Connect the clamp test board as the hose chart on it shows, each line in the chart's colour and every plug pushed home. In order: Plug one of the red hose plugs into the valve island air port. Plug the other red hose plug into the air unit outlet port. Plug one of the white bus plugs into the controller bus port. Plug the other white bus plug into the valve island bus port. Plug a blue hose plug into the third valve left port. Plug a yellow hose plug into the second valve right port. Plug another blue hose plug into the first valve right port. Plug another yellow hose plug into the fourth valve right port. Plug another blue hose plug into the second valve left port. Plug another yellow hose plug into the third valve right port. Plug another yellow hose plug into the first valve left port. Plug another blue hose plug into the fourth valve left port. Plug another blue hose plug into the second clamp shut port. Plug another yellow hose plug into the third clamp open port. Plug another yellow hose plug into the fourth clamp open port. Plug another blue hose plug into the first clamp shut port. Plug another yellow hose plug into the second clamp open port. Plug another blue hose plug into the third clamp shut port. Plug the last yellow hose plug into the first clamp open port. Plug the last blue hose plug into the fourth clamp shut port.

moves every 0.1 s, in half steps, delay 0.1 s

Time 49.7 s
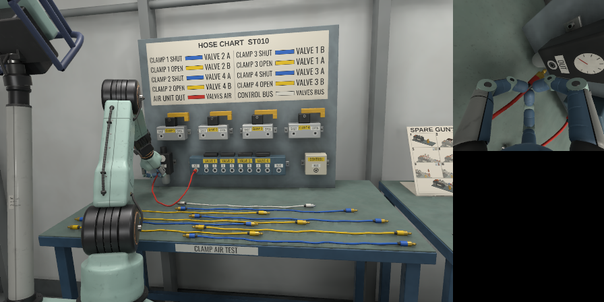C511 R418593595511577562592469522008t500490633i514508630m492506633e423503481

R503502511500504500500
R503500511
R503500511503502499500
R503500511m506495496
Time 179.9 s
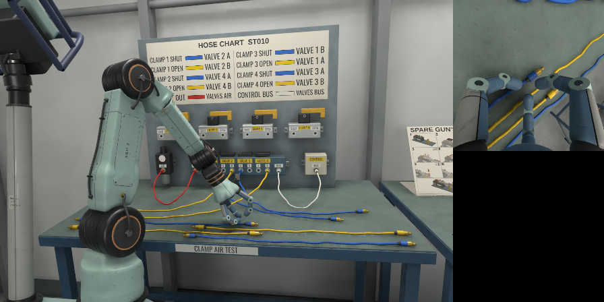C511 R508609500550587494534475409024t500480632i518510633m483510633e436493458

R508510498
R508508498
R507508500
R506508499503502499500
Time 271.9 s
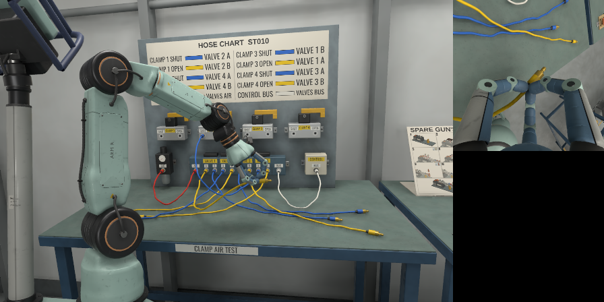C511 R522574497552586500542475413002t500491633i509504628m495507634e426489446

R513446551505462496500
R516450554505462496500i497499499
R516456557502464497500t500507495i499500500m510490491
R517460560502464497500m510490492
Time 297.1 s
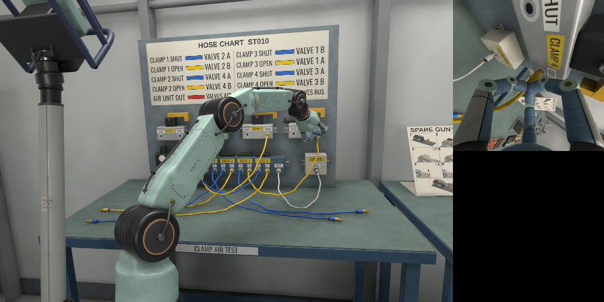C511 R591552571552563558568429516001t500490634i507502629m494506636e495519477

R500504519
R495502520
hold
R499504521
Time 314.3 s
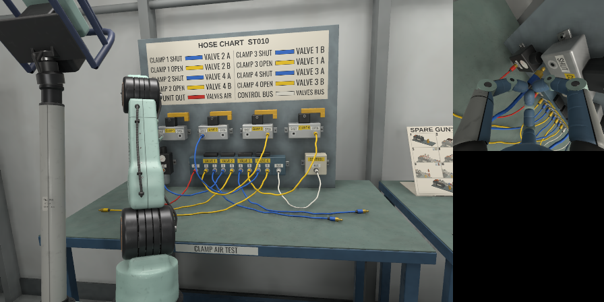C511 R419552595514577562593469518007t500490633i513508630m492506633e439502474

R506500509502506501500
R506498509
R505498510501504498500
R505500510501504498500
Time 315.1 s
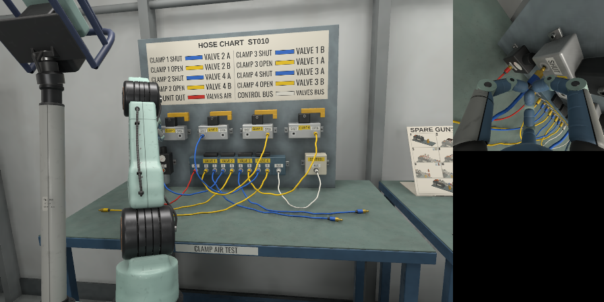C511 R421552599517577561594469513007t500490633i513508630m492506633e438505478

R499496509
R501496510503500499500
R503498511506500499500
R503502514506500499500
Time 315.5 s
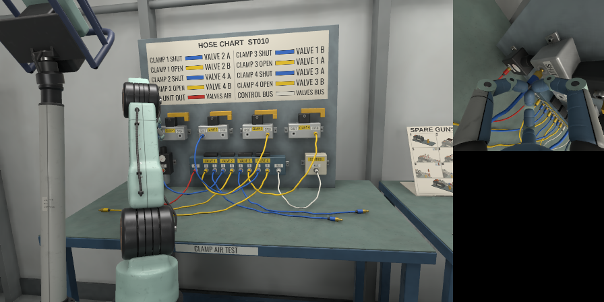C511 R421551600518576562594468512007t500490633i513508630m492506633e437506479

R503504514506500499500
R505504515t500505498
R506504518
R506506518m507495496
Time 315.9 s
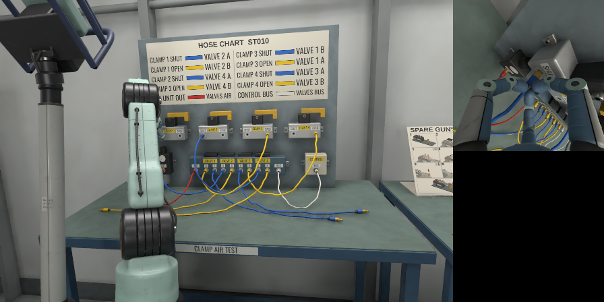C511 R421551601518574564594467511007t500490632i513508630m492506633e437506479

Rt500506497i499499499m507495495
R504502517i498498499m508494495
R501500517
R502502515t500507496i497498498m509493494
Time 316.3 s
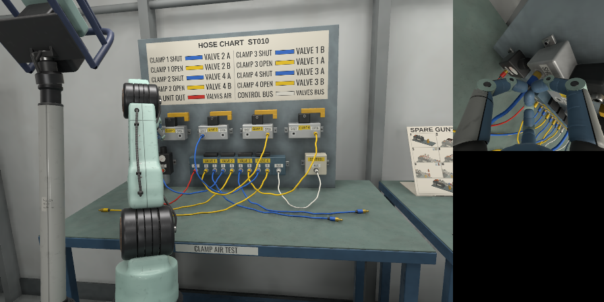C511 R421551602518574565594467512006t500490632i512507630m492506633e437507480

R505504510t500508496m510493493
R505506515i497498498m511493492
R506506518t500509495i497499498m511492492
R508506521m512492492
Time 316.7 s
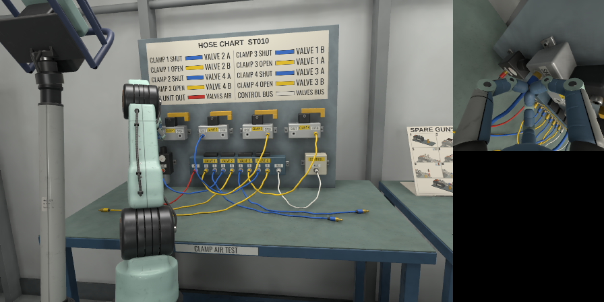C511 R421551603518574565594467512004t500490632i509505628m492506632e437507480

R507506526t500510495i498499499m513491491
R507506530t500510494i498499498m513491490
R502504508500500500500
R503504507t500511494i498498498m515490489
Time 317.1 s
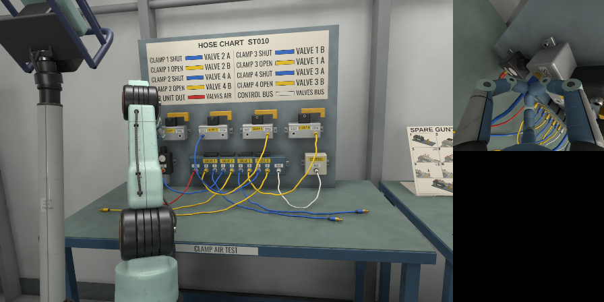C511 R421551603518574564594467512003t500490631i507504626m492506632e437508481

hold
hold
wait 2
R505504503
R504504498
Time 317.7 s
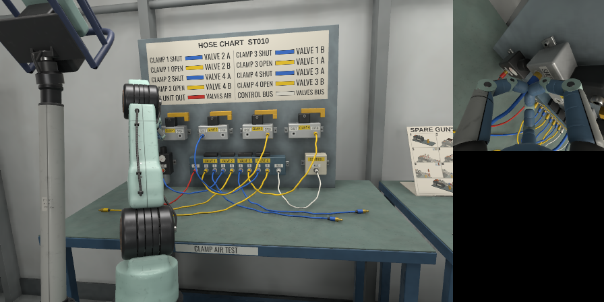C511 R421551603518574564594467512002t500491632i507504626m492507632e437507480

R503502495
R503500495
R503500495t500511493i497498499
R502502497
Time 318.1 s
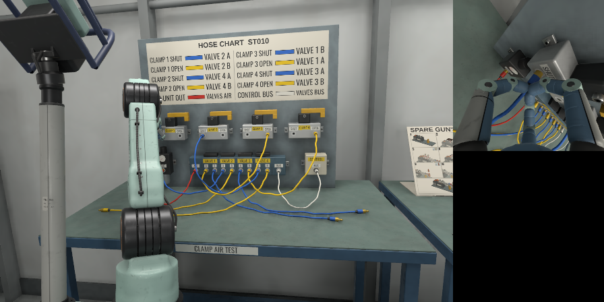C511 R421551602518574564594467512002t500491632i507504626m493506633e437506479

Ri496498498m515489488
Rt500511492
hold
Rt500512492
Rt500511492
R502500501t500506494i499499499m510492491
Rt500497498i504502503m500497496
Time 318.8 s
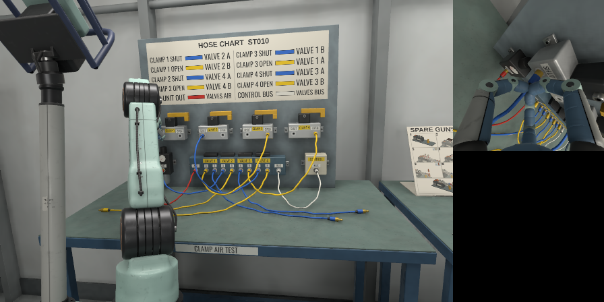C511 R421551601518574564594467512001t500492633i507504628m493507634e437506479

R503502499t500491499i508504505m492502499
R500502496t500490500i508505505m491503500
R499500490t500491500m491503500
R497496489t500494500i506504502
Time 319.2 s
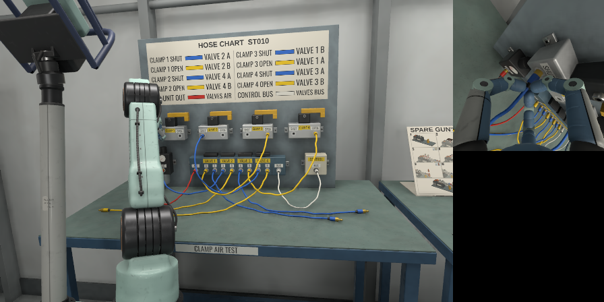C511 R421552601518574564594467512013t500485632i512507631m488508632e437506479

R499492487t500498500
R497484482i502501500
R495470474
R493458465
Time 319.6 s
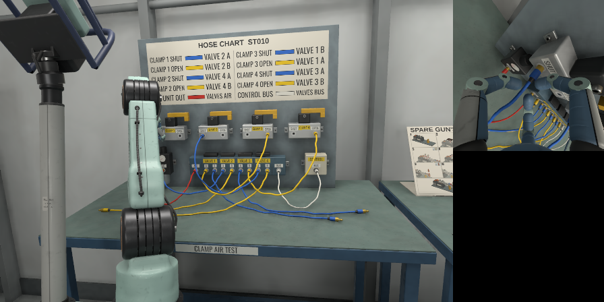C511 R421550598518574564594467512024t500480632i518510633m483510632e438504476

R495458459497496498500
R494460456492490495500
R494460445481478488500
R494460430473466483500
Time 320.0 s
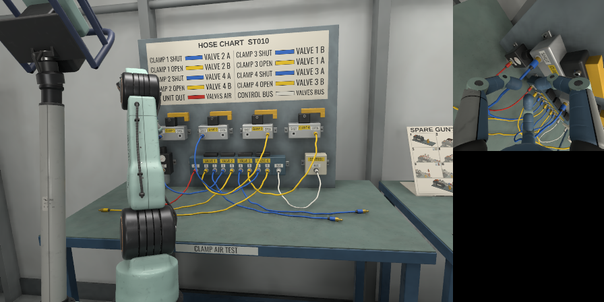C511 R419541589517576563593466516024t500480632i518510633m483510632e440499469

R497470418467456482500
R499488415463452484500
R502504414464450487500
R505512413467446489500
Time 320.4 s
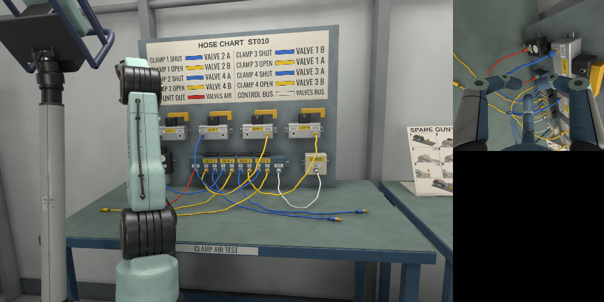C511 R418535572510587548578463551024t500480632i518510633m482510632e442496462

R507516410468444494500
R508524408471444498500
R507536413473442502500
R510550416475440506500
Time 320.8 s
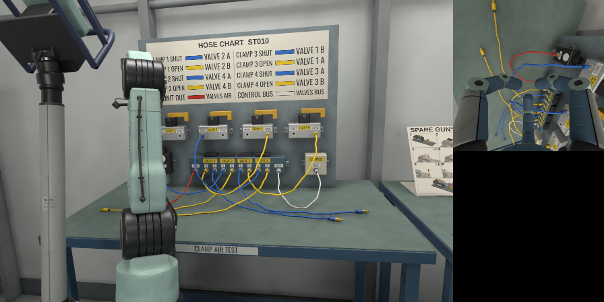C511 R418539552498596529547475584024t500480632i518510633m482510632e447492453

R512566427479440511500
R514580440484442514500
R517592454488442519500
R518598464493444522500
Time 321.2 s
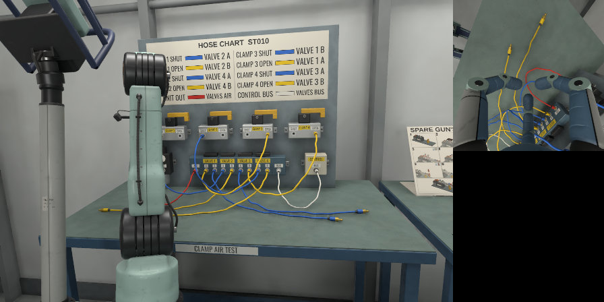C511 R420553535482598511506490599024t500480632i518510633m482510632e451490444

R518602471500446523500
R516604475505448526500
R514606481509452527500
R510606485513460525500
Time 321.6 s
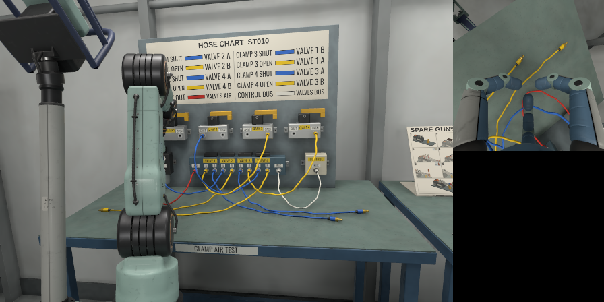C511 R422575528462593498467489594024t500480632i518510633m482510632e451490446

R502604489511472516500
R497600493508484510500
R495582497
R494560499
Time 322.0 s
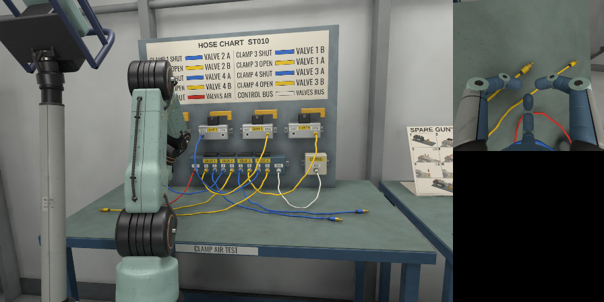C511 R422598525450587495450476583024t500480632i518510633m482510632e452494457

R495540497
R497520501
R500510500
R500504500500498500500
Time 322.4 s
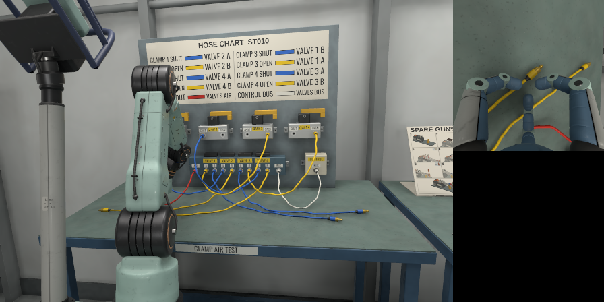C511 R421607525450587496450475583024t500480632i518510633m482510632e452496462

hold
hold
R497502501
R496506500
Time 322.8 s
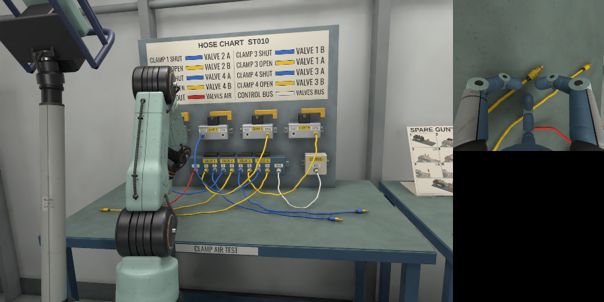C511 R421608525450586495449475582024t500480632i518510633m482510632e452496463

R494508499
R491508499500498500500
R493510500
R493510500501498498500
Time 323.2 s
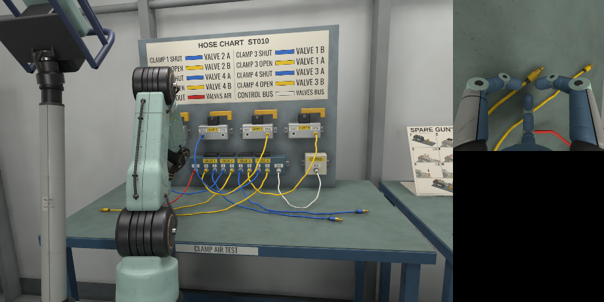C511 R420609525450587495448475582024t500480632i518510633m482510632e451497464

R493508500
R493508500500498500500
R494508499
R496510500
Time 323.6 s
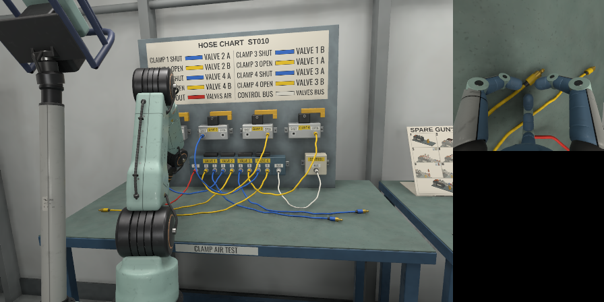C511 R419611525451587494447475581024t500480632i518510633m482510632e451497466

R496510500500498500500
R497510501
R500508500
R500508500
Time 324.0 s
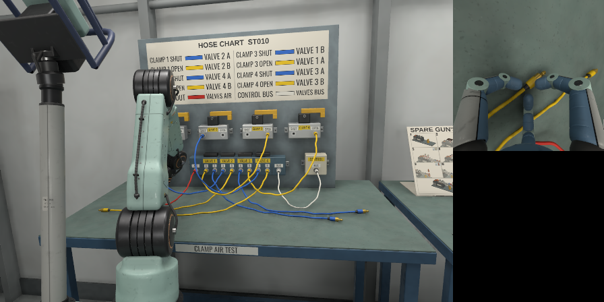C511 R418614525451587494446475581024t500480632i518510633m482510632e451498467

R500508500
R500500500
Rm500500501
hold
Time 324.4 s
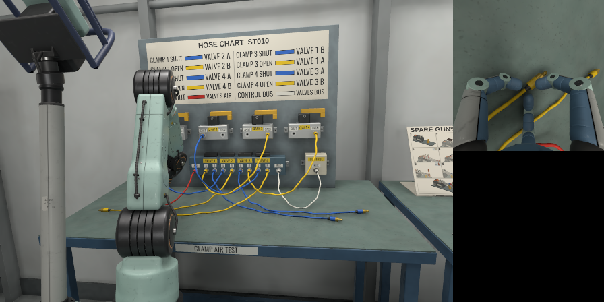C511 R418614525451587494446475581024t500480632i518510632m483510632e451498467

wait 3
R500506500t500505500i496498500m504498500
R500510500
R500512500m504497500
R500514500t500504500m504497500
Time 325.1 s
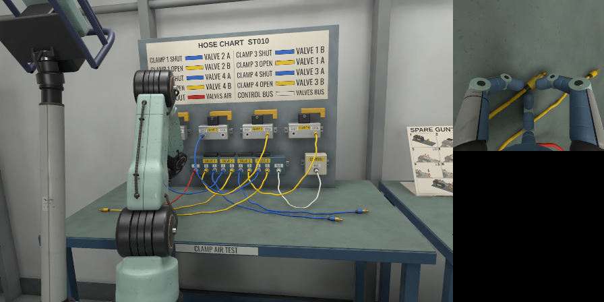C511 R418614525451587494446475581020t500484632i518510632m485509633e451498468

R500516500m504497500
Rt500503501m504498500
R499516502t500504501i500500501m504498500
Ri500500501m500500499
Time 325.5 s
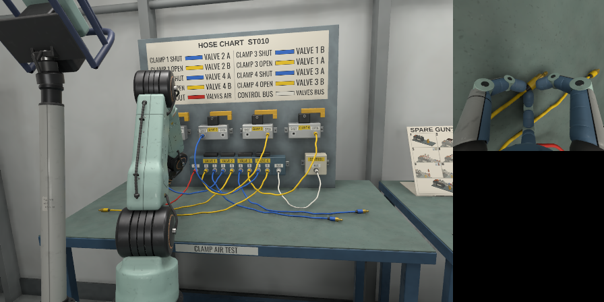C511 R418615525450587494446475581014t500488632i519511632m490506633e451498468

Rt500501499i497498499m503498498
R497512501t500504496i491495496m508494494
R497502501t500507494i486491493m512491490
R497490501t500509494i485491492m513491489
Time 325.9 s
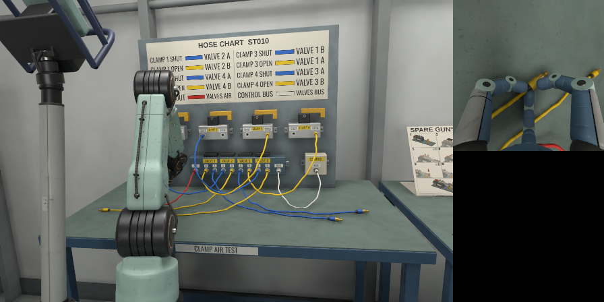C511 R418615525451587494446475581012t500489632i518511630m491506632e451499468

R500474500t500506496i492495497m510493493
R504462500t500504498i501500503m506495496
R509452501t500502499i505503505m504496498
R511450502t500503499m505496497
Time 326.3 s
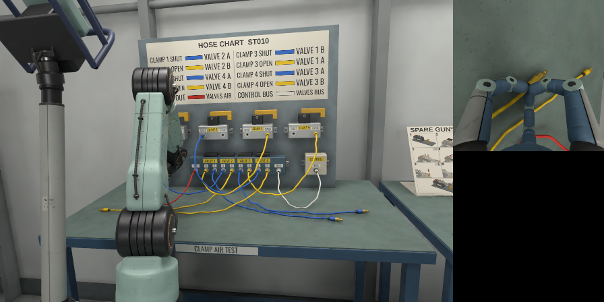C511 R418609525451587494446475581004t500490632i509505627m492506632e451497465

R506466501i502502502m505495497
Ri501501501
Rm506495496
hold
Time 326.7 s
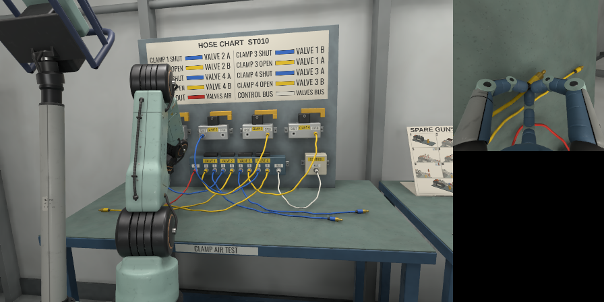C511 R420603525451587494446475581006t500490633i511507629m492506633e451495460

R500498500502502501500
R505486503502508501500
R510470506502516501500
R515452510502526504500
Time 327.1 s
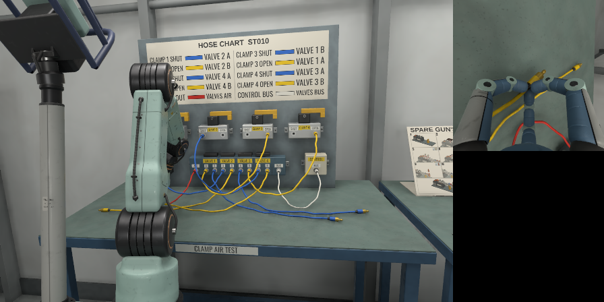C511 R420601525450587497450474583006t500490633i511507629m492506633e451494459

R518440513502532504500
R519434514502536504500
R519432514502536504500
R519432514505536503500
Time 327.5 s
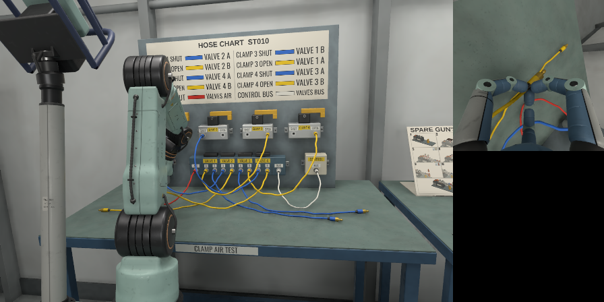C511 R424588529449585511472472592006t500490633i511507629m492506633e451491449

R519434514505536503500
R521434515502536504500
R525436516502536504500
R527438517503536502500
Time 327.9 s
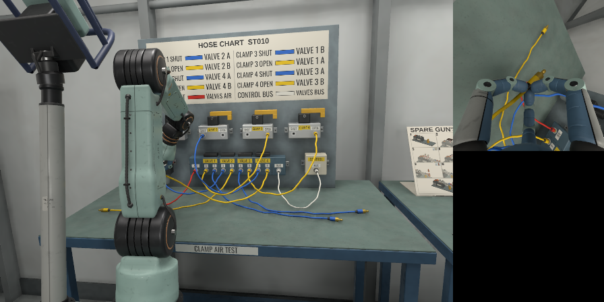C511 R429573532452584527499469595006t500490633i511507629m492506633e450488437

R532440517505536503500
R538446519504536505500
R544450520502536504500
R546456521503536502500
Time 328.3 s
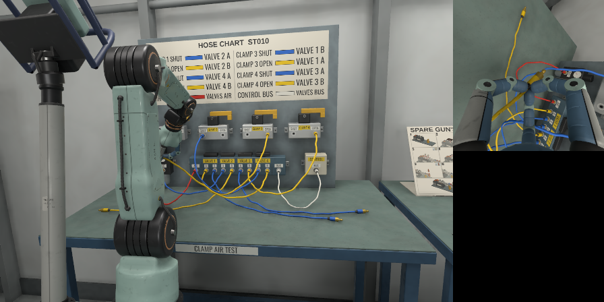C511 R437560536459581542526467591006t500490633i511507629m492506633e449488428

R550462522503536502500
R555466522505536503500
R558470524505536503500
R561476524503536502500
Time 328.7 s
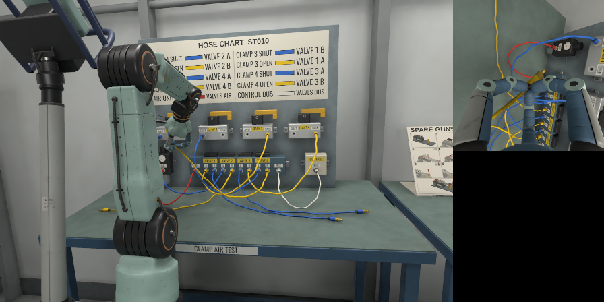C511 R449552541471579554550465579006t500490633i511507629m492506633e447488425

R561480524503536502500
R561482524503536502500
R562484525503538502500
R563486527503538502500
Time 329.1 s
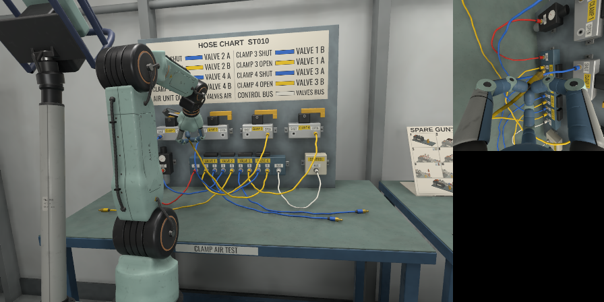C511 R463547547485577562571465561006t500490633i511507629m492506633e446488426

R558488532505536503500
R554494538505536503500
R550500545503536502500
R546506555503532502500
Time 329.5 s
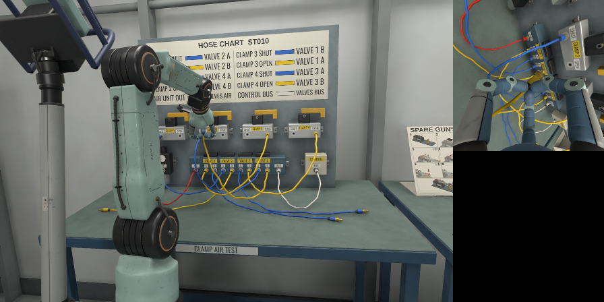C511 R476545554501575566586466538006t500490633i511507629m492506633e447488431

R542512564503528502500
R539520574502518501500
R537522577
R526520564501502498500
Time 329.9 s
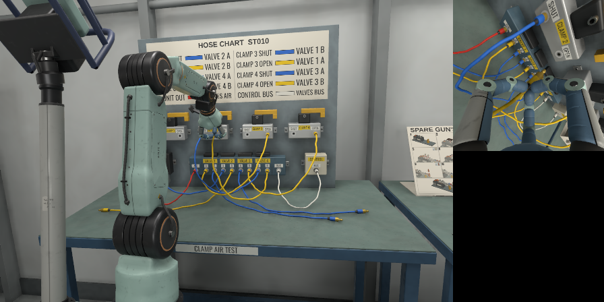C511 R486548569511575566592467523006t500490633i511507629m492506633e452490444

R515514547
R507508535
R504508531
R504508524
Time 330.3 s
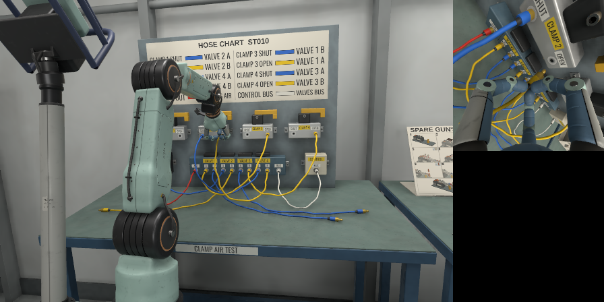C511 R490551579511574566591466522006t500490633i511507629m492506633e455493455

R502504515
R502502508
R500500504
hold
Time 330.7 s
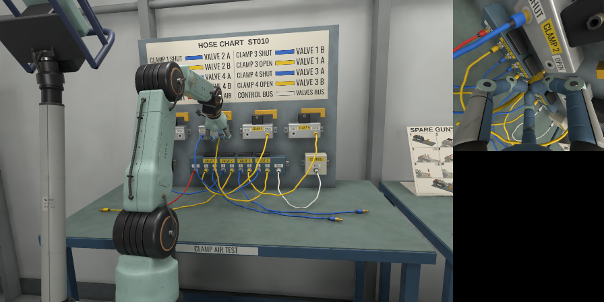C511 R491552582511574566591466522006t500490633i511507629m492506633e457495459

hold
hold
R502500501
R501502506
R501502510500498500500
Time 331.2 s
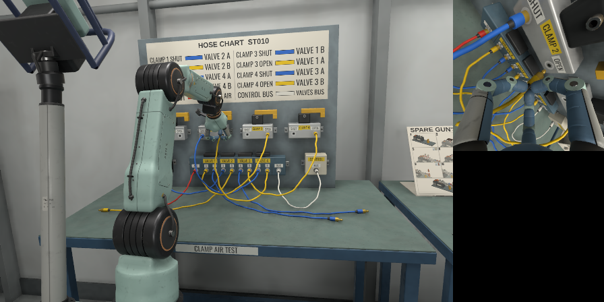C511 R491552582512574566591466522006t500490633i511507629m492506633e457495459

R501500513
R503500511
R503502511499498502500
R503500511
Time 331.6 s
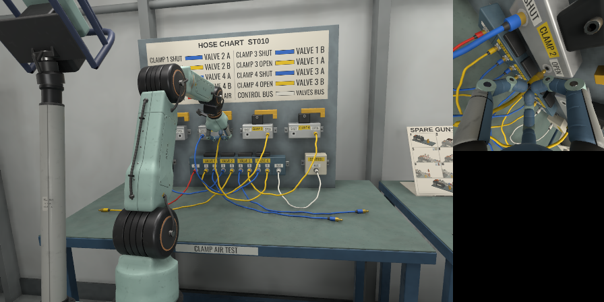C511 R491552585511574566591466523006t500490633i511507629m492506633e457496461

R503498511500500500500
R501498510
R501496510
R501496510
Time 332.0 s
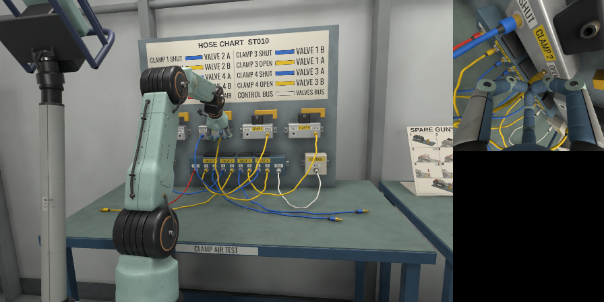C511 R491552587510575566591467524006t500490633i511507630m492506633e458497464

R501498513
R502502515
R502504515
R502502515t500505498
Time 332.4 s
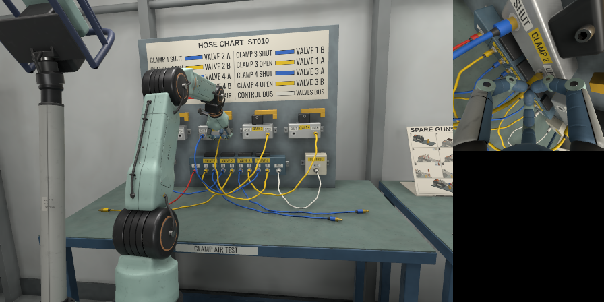C511 R492552589510575566591467524007t500489633i512507630m492505633e459498465

R504504517
R505506515
R502504515
R499500516
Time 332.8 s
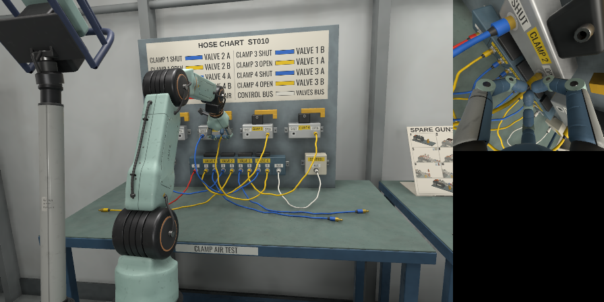C511 R492552589510575566591467524007t500489632i512507630m491505633e459498466

hold
hold
R501504517
R503506521
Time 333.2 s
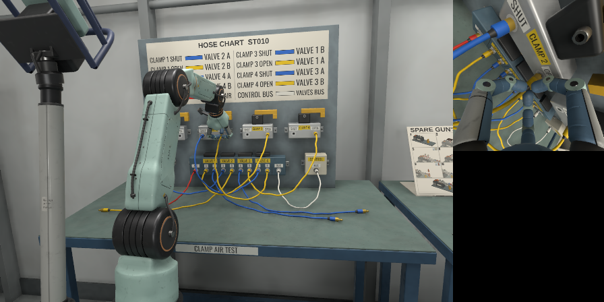C511 R492551589510575566591467524008t500489633i512507630m490505633e459498467

R504506524
R505506526
R504506531
R505508534
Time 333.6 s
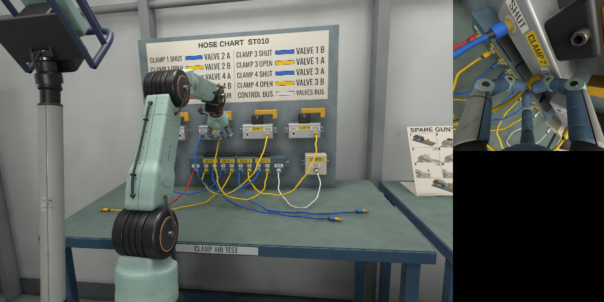C511 R492551590510575566591467524010t500487633i512507630m488503633e459499468

R501506506500500500500
hold
Rt500507495i499500500m509497497
R501504506
